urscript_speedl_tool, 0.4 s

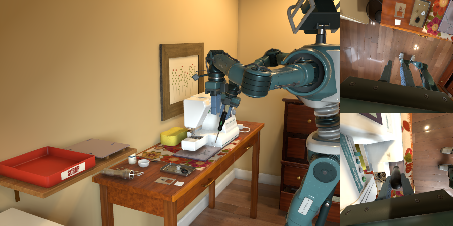R 288 415 1834, -25 95 18, 88 30 -36, 25. L 180 284 1357, 0 100 0, 51 0 86, 23. Base. Camera 1382, 0 21 98, 100 2 0

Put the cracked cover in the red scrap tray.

speedl(in_tool([0.001, 0.055, -0.141, -0.16, -0.06, -0.09]), a=5) # right
rq_move(254) # right
speedl(in_tool([0.000, 0.000, 0.000, 0.00, 0.00, 0.00]), a=5) # left
rq_move(201) # left
set_base([0.000, 0.000, 0.000])
